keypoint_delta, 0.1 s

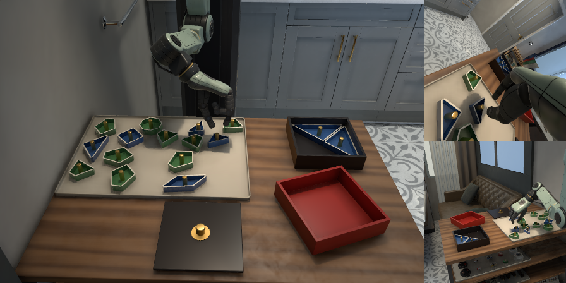R 21 625 889, 11 94 -33, 99 -8 12, 11, tips 19 35 149, 21 77 150, 8 53 89, -13 48 80. Camera 707, 0 62 79, 100 0 0

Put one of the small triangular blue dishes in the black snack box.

R496511500502500501493501500t500500500i500500499m500500500r500500500
